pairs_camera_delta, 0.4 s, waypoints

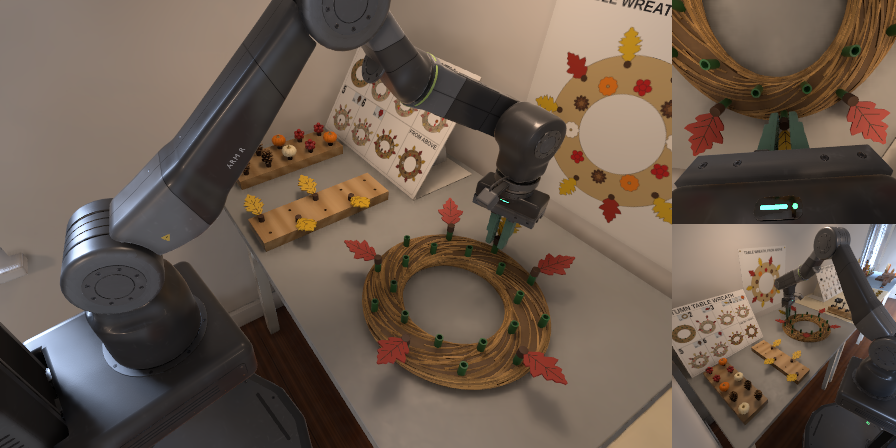R 306 28 770, 3 74 67, -72 -44 53, 13. Base. Camera 618, -3 -74 -67

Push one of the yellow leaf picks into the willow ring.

position x=+0 y=+2 z=+2 rotation rx=+0.0 ry=+0.2 rz=-0.1 grip=+15 | base forward=+0 left=+0 turn_left=+0.0
